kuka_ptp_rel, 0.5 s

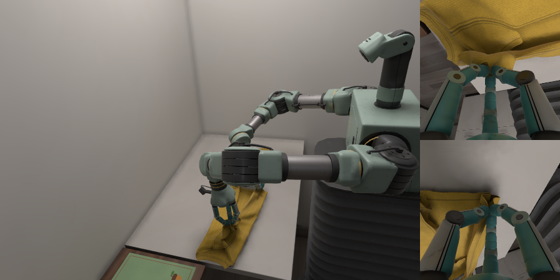R joints 79 30 -100 92 -108 95 54, 426 -126 48, -36 9 -93, -85 38 37, 0, tips 0 -9 146, 8 2 147, -5 5 147. L joints 103 24 -127 92 -90 78 -44, 484 160 106, -20 4 -98, 21 -97 -8, 1, tips 0 9 146, 9 -5 146, -6 -3 147. Torso joints 378. Base. Camera 242 904 871, 31 -82 -48, -95 -31 -10

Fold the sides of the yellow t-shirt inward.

R: PTP_REL {A1 -1.95, A2 -3.47, A3 -0.30, A4 -12.76, A5 5.28, A6 5.15, A7 -0.75}
R: GRIP(41.9)
L: PTP_REL {A1 -6.45, A2 -6.48, A3 -0.96, A4 -17.79, A5 3.79, A6 6.63, A7 -21.65}
L: GRIP(39.2)
